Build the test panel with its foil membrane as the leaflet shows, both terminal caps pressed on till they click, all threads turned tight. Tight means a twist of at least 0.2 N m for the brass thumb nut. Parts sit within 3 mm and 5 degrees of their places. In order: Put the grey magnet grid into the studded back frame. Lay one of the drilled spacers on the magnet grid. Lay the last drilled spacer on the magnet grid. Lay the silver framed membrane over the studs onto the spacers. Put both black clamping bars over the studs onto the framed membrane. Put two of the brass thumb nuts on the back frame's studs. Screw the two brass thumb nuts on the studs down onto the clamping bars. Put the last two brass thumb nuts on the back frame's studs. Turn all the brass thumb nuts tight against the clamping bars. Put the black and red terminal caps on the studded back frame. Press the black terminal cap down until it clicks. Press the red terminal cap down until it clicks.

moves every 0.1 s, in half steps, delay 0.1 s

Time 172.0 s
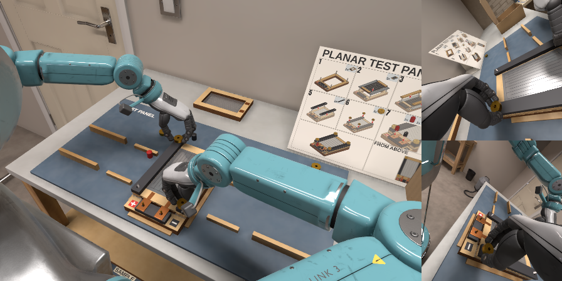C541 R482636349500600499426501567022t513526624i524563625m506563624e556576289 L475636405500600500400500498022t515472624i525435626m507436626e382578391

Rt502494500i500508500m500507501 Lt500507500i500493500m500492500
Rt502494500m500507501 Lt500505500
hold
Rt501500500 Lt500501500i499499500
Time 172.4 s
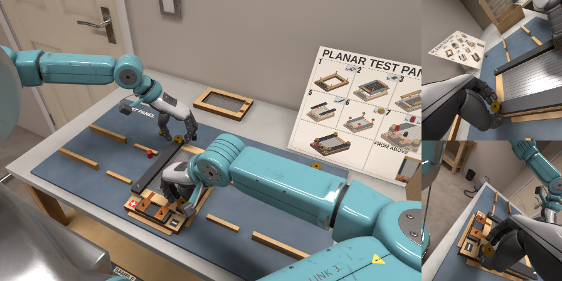C541 R482636349500600499426501567036t515520624i524572625m506571625e556576289 L475636405500600500400500499035t515478624i524428626m507428626e382579391

Rt500501500 Lt500501500
hold
R502494501e500490500 L500494500
R502484501e501484498 L499484502
R515474507500504500500 L491474511500498500500
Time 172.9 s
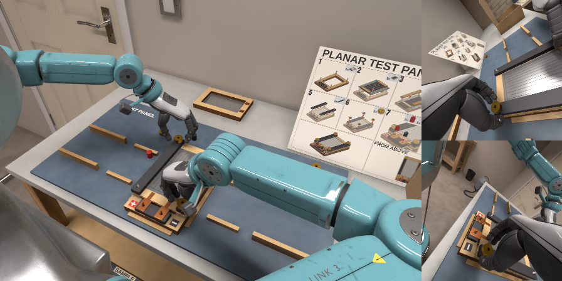C541 R483634349500600499426501567036t515521624i524572625m506572625e556575289 L475634405500600500400500499036t515478624i524428626m507428626e382578391

R537468516500510500500 L480468526
R566474529500516500500 L465474548500496500500
R591484541500522500500 L451484570500494500500
R610494549500528500500 L444498576500494500500e471502500
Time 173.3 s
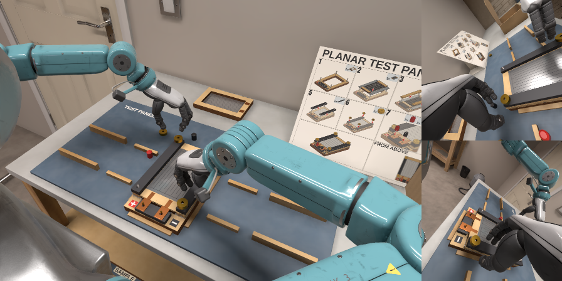C541 R495629355500600499434500575036t515521624i524572625m506572625e558573283 L468629414500600500400500496036t515478624i524428626m507428626e377577391

R615500551500530500500 L451512566500494500500
R617500552500530500500e503500488 L469520545
R619500553501530498500e501494492 L484528521
R619500553501528498500 L494528508
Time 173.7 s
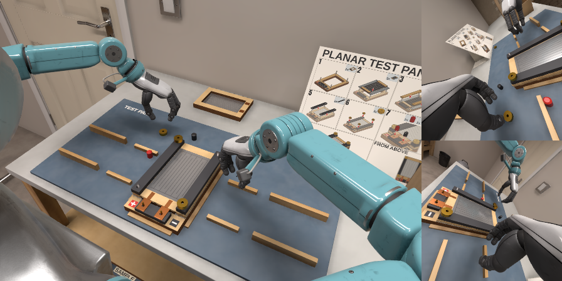C541 R519629366499600499451500587036t515521624i524572625m506572625e559573279 L461633424500600500400500494036t515478624i524428626m507428626e374579391

R617502552501528498500 L499524502
R617502552501530498500 L502516501
R617500552501530498500
R617500552501530498500 L500502500
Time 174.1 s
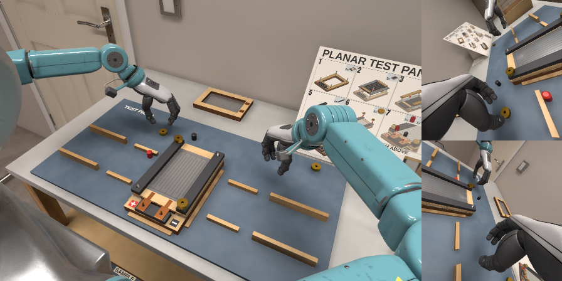C541 R541629375500600499468501595036t515521624i524572625m506572625e558574282 L461636424500600500400500494036t515478624i524428626m507428626e375581391

R616500554501530498500
R607506550501526498500e477504556
R591510543501522498500
R563516530501516498500
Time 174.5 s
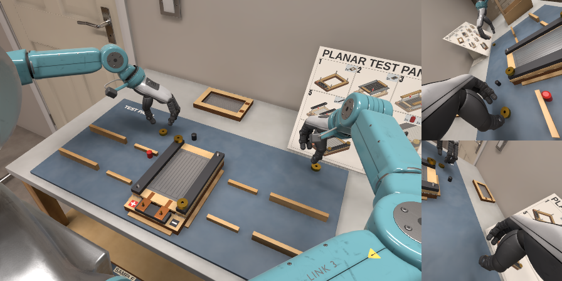C541 R566630386499600499489501599036t515521624i524572625m506572625e553577294 L461636424500600500400500494036t515478624i524428626m507428626e375581391

R534528517501510498500
R515530507
R505526502
R500518500
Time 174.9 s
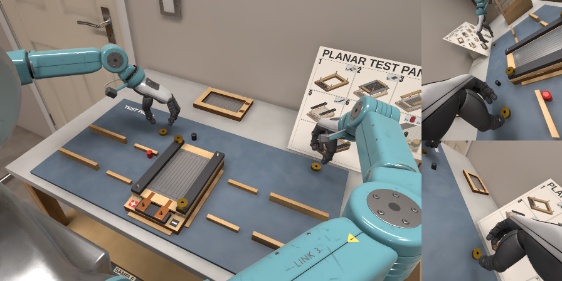C541 R571636389500600500493500600036t515521624i524572625m506572625e551580298 L461636424500600500400500494036t515478624i524428626m507428626e375581391

R499510502
hold
hold
R498500499
hold
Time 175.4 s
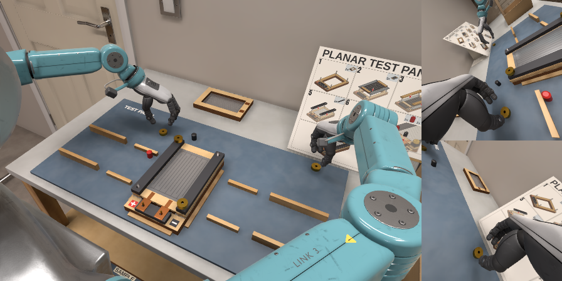C541 R571637389500600500493500600036t515521624i524572625m506572625e551581298 L461636424500600500400500494036t515478624i524428626m507428626e375581391

hold
hold
R500512500 L500514500
R500526500 L498528499
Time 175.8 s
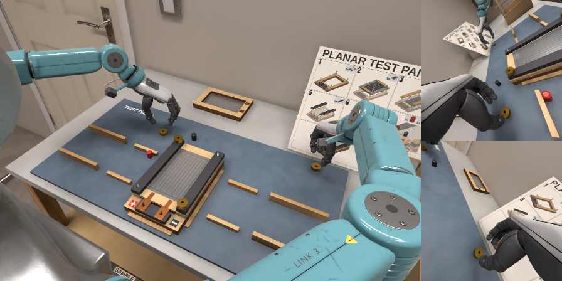C541 R571637389500600500493500600036t515521624i524572625m506572625e551581298 L461636424500600500400500494036t515478624i524428626m507428626e375581391

R499540502 L498542499
R499544502 L500546500
R500538500 L500538500
R502522501 L500524500
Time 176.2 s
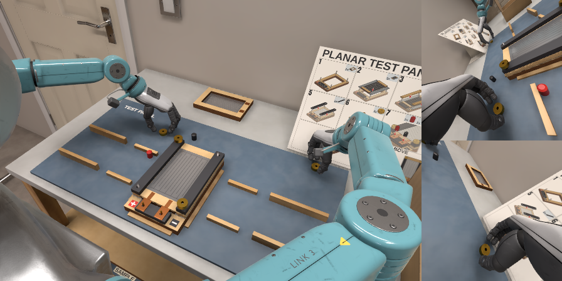C541 R571646389500600500493500600036t515521624i524572625m506572625e550586299 L461646424500600500400500494036t515478624i524428626m507428626e375586391

R500510500
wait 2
Li500499499
Ri500501500
Rt500505500i500495500m501494500 Lt500495500i500507500m500506500
Rt500511500i500489500m501489500 L500502500t500489500i500511500m500512500
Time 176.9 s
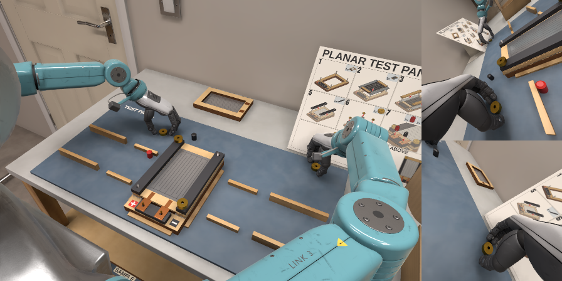C541 R571647389500600500493500600035t515521624i524572625m506572625e549586300 L461647424500600500400500494036t515478624i524428625m507428625e376586390

Rt500504500i500496500m500498500 Lt500489500i500511500
Rt501508499i500496499m500497499 Lt500493499i500502500m499503499
Rt501514496i499494498m499494497 Lt501487496i499504498m499504497
Rt502518495i499491498m499490497 Lt502482494i499507497m499506496
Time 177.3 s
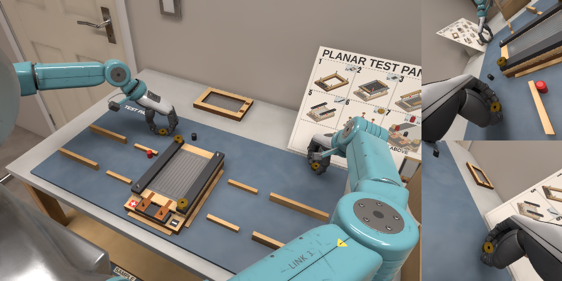C541 R571647389500600500493500600021t515529624i524565625m507565625e549586300 L461647424500600500400500494019t515471624i524436626m506437625e376586390

R499494502 L502496501t502484495i499508497m500507497
R500482500i499491497 L502482501i499509497
R502462501t501515495 L502460501t501491497i499507498m500504499
R500442500 L500436500
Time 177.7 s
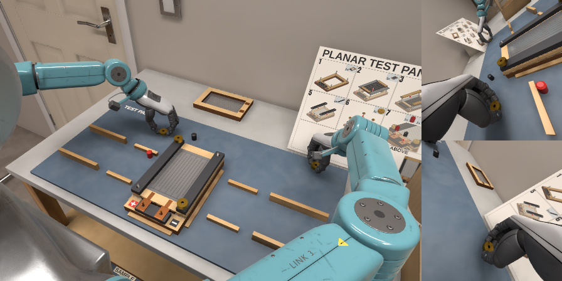C541 R571645389500600499493501600016t515531624i524563625m506562625e550585299 L461645424500600500400500494017t515468624i524436625m506438624e375585391

R493430501500498500500t501516495i498492498e508460492 L500426491500498500500e488456503
R484428502500492500500e506458496 L497428477500496500500
R462442501500482500500 L493444451500492500500
R432462500500468500500 L492466420500488500500
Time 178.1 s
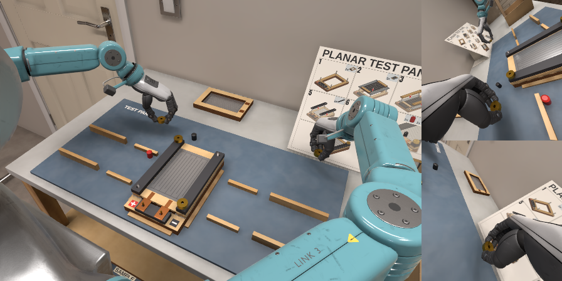C541 R569633389500600500491500600016t515532624i524564625m506562625e551579298 L461632422500600500400500492017t515469624i524436625m506438625e373578391

R403480502500454500500 L489486392500484500500t501488497m500505498
R385492503500444500500 L487496376498482499500t501486496i498508498m500506498
R376498504499440502500 L489498368498482499500t502484496i498509498m500507498e475474493
R376500504499440502500e482502531 L488500365497480501500
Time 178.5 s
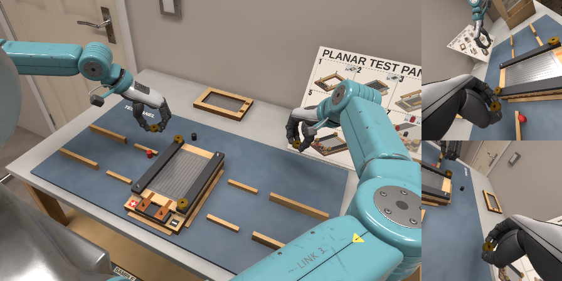C541 R551627389501600500462500592016t515532624i524564625m505562625e551577298 L459627402500600501402500482017t515469624i524436625m506438625e363572390

R373500505499440502500 L489500368497480501500t502484495i499510497
R373500505500440500500 L489502372498482499500
R378502503500442500500 L490506390498484499500
R387506502499446502500 L492516420498488499500
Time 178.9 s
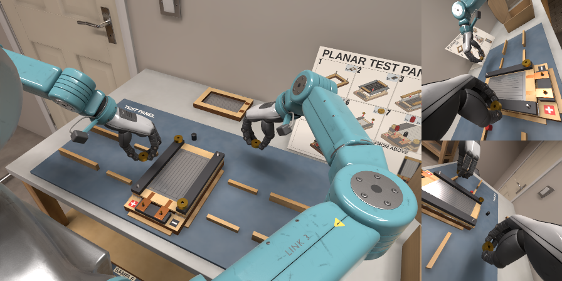C541 R522627390501600500423501563016t515532624i524564625m505562625e544579308 L456628372500600501406500467016t515468624i524436625m506438625e366570390

R407510502499456502500e461506544 L495522452497492501500
R436518502500470500500 L499522478
R464522502500484500500 L501516494t501487496i498508497m500505498
R487522501 L500510500t501490497i498507498m500504498
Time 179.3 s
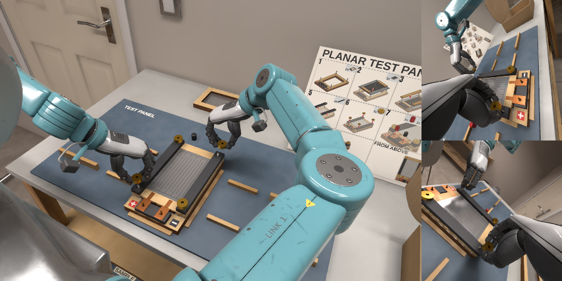C541 R504630391500600500408501539016t515532624i524564625m505562625e538581315 L455632363500600500407500463017t515468624i524436625m506438625e369573391

R497516501
R502508501500500500500 L500502500
hold
hold
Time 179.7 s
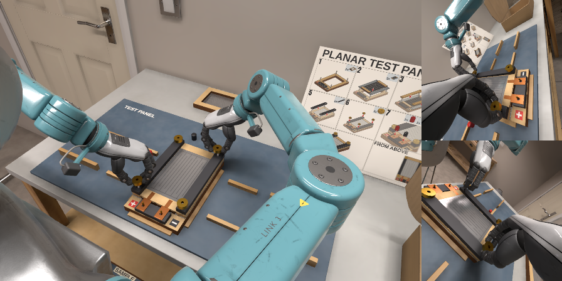C541 R504633391500600500407500538016t515532624i524564625m505562625e538582315 L455632363500600500407500463017t515469624i523436625m507438625e369574391

hold
hold
R501502498t500515495i499490497m501493497 L500500500500464500500
R502506496 L500500500500428500500e568506504
R502510496 L501498498500410500500t501488497i499508498
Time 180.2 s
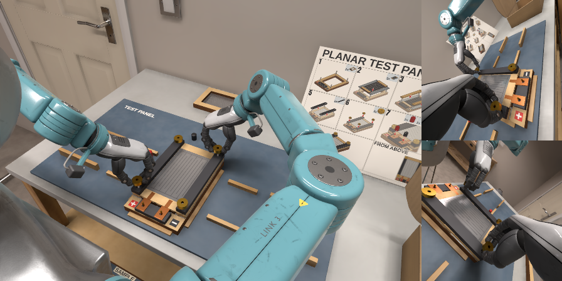C541 R504633390500600500407500538016t514532624i524563625m506563625e538582315 L455633363499600499419499441017t515469624i523436625m507438625e375575391

R501510498 L503498499503408499500t501486496m500505499
R500508500 L500498500502408501500t501484495i499509497m500506498e606504488
R500508500500502500500 L500498500500416500500t502484495i499510497e597476480
R500504500500518500500 L500498500502446501500m499507497e561468486
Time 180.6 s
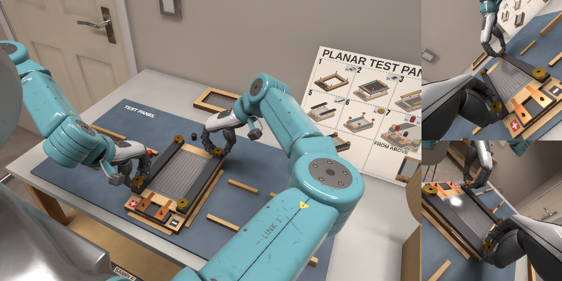C541 R504635390500600500408500538016t514532624i524563625m507563625e538583315 L455632363500600499470499405017t514469624i524436625m507438625e395574389

R500502500500540500500 L500500500502478501500
R500502500500564500500t503515495 L500500500t502487496i498508497m499505498
R500502500500580500500e538462458 Lt502489497i498507498m500504499
R499502497502582501500
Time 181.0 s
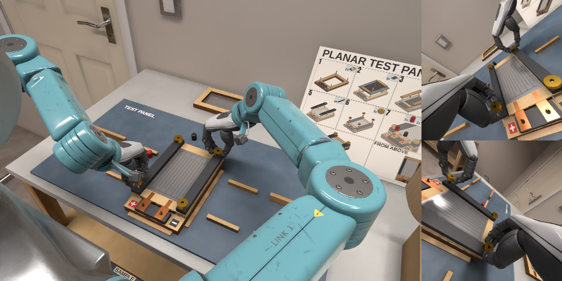C541 R504635390501600499431501572016t513531624i524563625m507563625e544579308 L455632363500600500479500402017t515469624i524436625m506438625e399572388

R499502497500578500500 L500500500
R498502499499578502500e502468495
R498502499499580502500t504516495
R496502498500582500500
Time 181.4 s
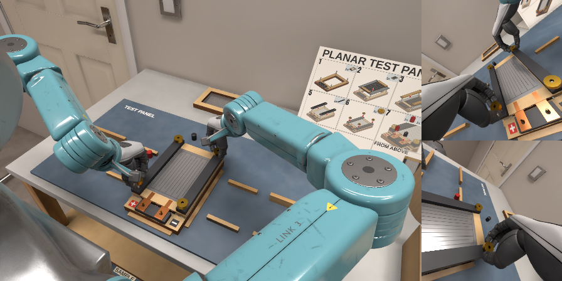C541 R503635390500600500480500598016t513531623i524563625m507563625e546572306 L455632363500600500479500402017t515469624i523436625m506438625e399572388

R496502498498588499500
R496502500500594500500
R497502501500598500500t505515495m499492497
R497502501500600500500e441502559
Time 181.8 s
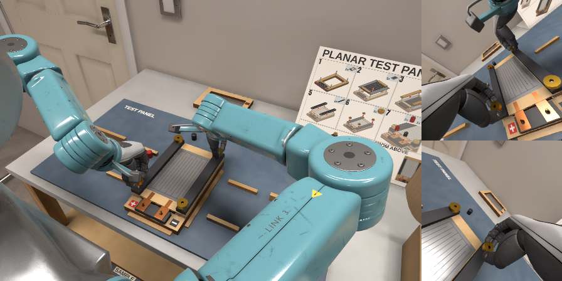C541 R503635390500600500543500590016t514531624i524563625m507563625e540572313 L455632363500600500479500402017t515469624i523436625m506438625e399572388

R497502503498602499500
R497502503498600499500
R497502503500600500500e424518553
R497502503500600500500
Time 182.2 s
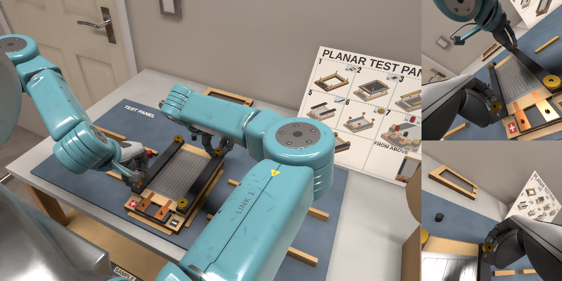C541 R503635390500600501592500540016t514531624i524562625m506562624e526574324 L455632363500600500479500402017t515469624i523436625m506438625e399572388

R497502503497600501500
R497502503497598501500t505517495m500494498
R495502502498568499500
R496502500500530500500
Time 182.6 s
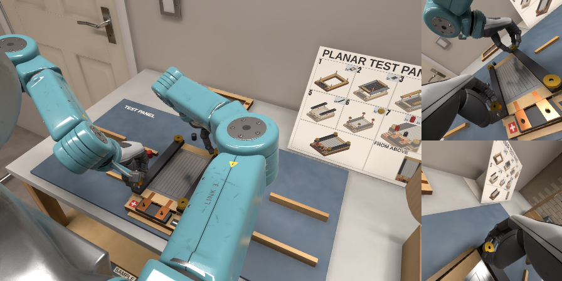C541 R503635391501600500598500482016t514531624i524562625m506562625e513578331 L455632363500600500479500402017t515469624i523436625m506438625e399572388

hold
hold
hold
R500500500497498501500t503509497i498494498m500495498 L500504500e503494499
R501498498497490501500t500501500i500499500m500499500 L500508500e506488496
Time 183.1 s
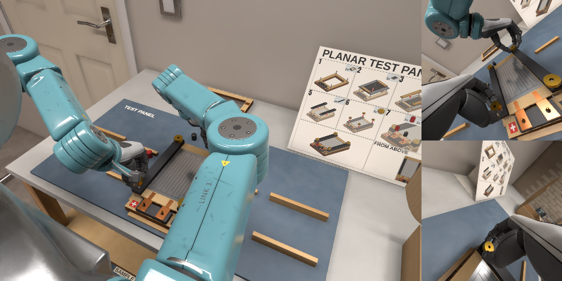C541 R503635391501600501597499476016t515532624i524563625m506563625e510579332 L455632363500600500479500402017t515469624i523436625m506438625e399572388

R501488498497468501500t500499500i500501500m500501500 L502510501e505486498
R500478500499444502500t500499500i500501500m500502500 L500510500e506490496
R502478501499422502500t500499500i500502500m500502500 L500510500e503496499
R501486498499406502500t500498500i500503500m500502500 L500508500500502500500
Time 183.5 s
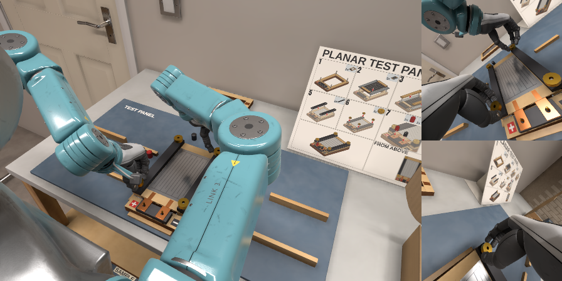C541 R503633391501600500600499497020t515529624i524564625m506564625e516576330 L455634363500600500479500402017t515469624i523436625m506438625e400570388

R501496498499398502500t500495500i500505500m500505500 L500504500500518500500
R500498500500396500500t500495500e577482445 L499504502500540500500t501487496i499508497m500504498
R500500500500396500500i500503500 L499504502500568500500t501485495i499509497m500505498
R500500500499396502500 L499504502500588500500t501483495i499510497m500505498
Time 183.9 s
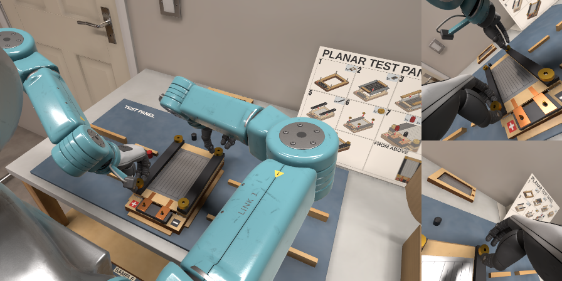C541 R504631391501600500571500570029t514525624i524569625m506569625e536571317 L455635363500600500461500408017t515469624i523437625m506439625e392568389

R502502501499396502500m500501500e557502442 L499504502500598500500
R502500501499398502500 L499502502500600500500
R502498501500406500500 L499502502500594500500
R502500501500414500500e519502478 L499504502498586499500
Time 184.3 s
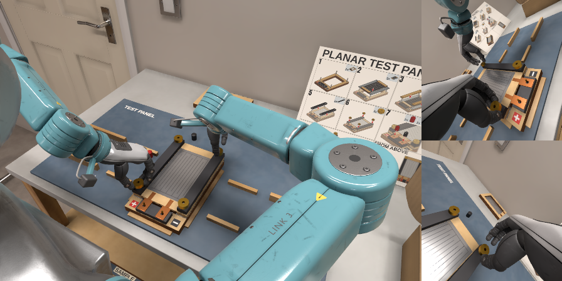C541 R504631391500600499514501599031t514524624i524570625m506570625e544572308 L455635363500600501416500446016t515469624i524437625m506438625e377567391

R501500503499420502500 L499504502497578501500
R503500503501428503500 L497504501500570500500
R501500503502432501500 L497504501500564500500
R500502500501434498500 L499504502500562500500
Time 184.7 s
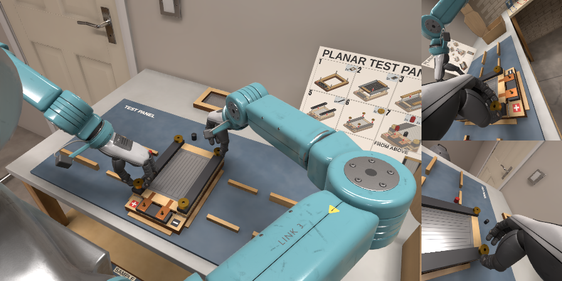C541 R504631391500600500457500590031t514524624i524570625m506570625e546574306 L455635363500600500400500500016t515468624i524436625m506438625e368562389

R499504502498438499500 L501504503500562500500e510508502
R499506502500440500500 L501502503500560500500e502556510
R499508502500442500500 L501502503498564499500e503580512
R500518500500448500500 L499504502499578502500
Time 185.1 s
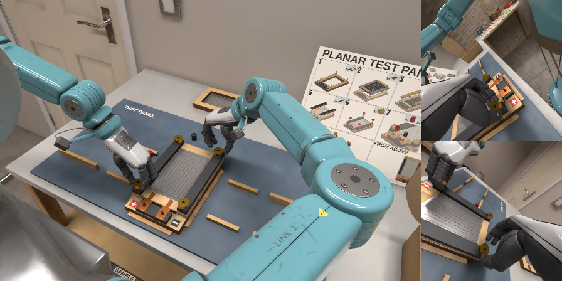C541 R504632391500600500419500559031t514524624i524570625m506570625e541581312 L455635363500600501411499547016t515468624i524436625m507438625e369568390

R500526500500458500500 L499504502500592500500
R500520500501476498500 L501504503500598500500
Rt501499500 L502502501500600500500
L500502500499602502500e589518496
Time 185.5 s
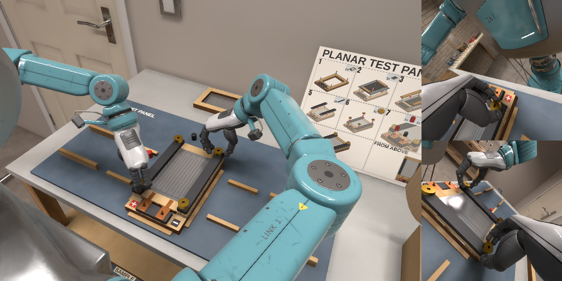C541 R504635391500600500407500538031t514524624i524570625m506570625e537584315 L456635363500600501449500586016t515468624i524436625m507438625e377575391

R502500501500500500500 L500504500499596502500
L500502500500562500500
L499502502500524500500
hold
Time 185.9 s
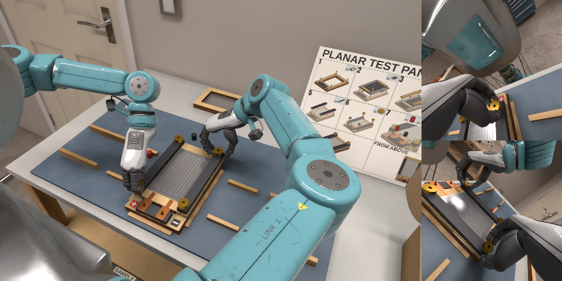C541 R504636391500600500407500537032t515523624i524570625m506570625e537585315 L456635363500600500508500600016t515468624i524436625m507438625e392578390

hold
hold
R497500501500502500500t500504500i499495500m500495500 L498502499500498500500t501492498i499506498m500503499
R497500501500504500500t500510500i499490500m500490500 L496498498500492500500t500501500i500501500m500501500
R499500502500508500500t500502500i500499500m500499500 L496488498500470500500i500499500m500499500e472486505
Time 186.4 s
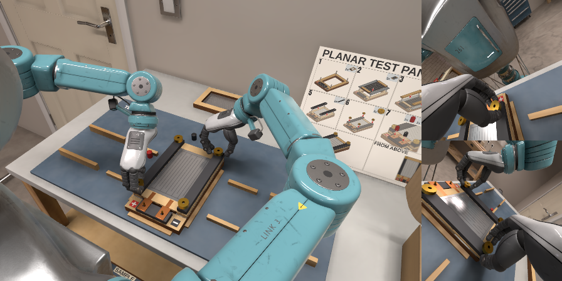C541 R504635391500600500407500538027t515525624i524567625m506568625e537584315 L456635363500600500509500600017t514469624i524436625m507437625e392578390

R499500502500512500500i500499500m500499500 L498480499502444501500t500501500i500498500m500498500e447478507
R498500499500522500500t500499500i500499500m500499500 L497478501500420500500t501501500i500497500m500498500e425476506
R498500499500536500500t500505499i500496499m500496499 L498486499500404500500t501502500i500496500m500497500e413476503
R501500498500558500500t501511498i499494499m500494498 L500494500500400500500t501506500i500495500m500494500e418472498
